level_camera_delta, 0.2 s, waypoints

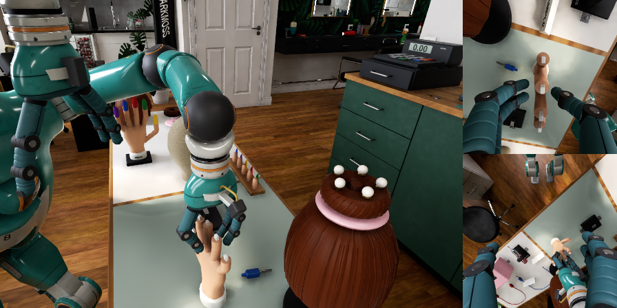R -213 192 349, 0 100 0, 32 0 95, 126, tips 0 -75 146, 12 74 147, -12 74 147. L -28 379 381, 0 100 0, -84 0 -54, 34, tips 0 26 146, 12 -25 147, -12 -25 147. Camera 533, 1 47 88, 100 -2 0

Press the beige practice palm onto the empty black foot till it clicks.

R500500500 L500526500500500500499t500500500i500500500m500500500
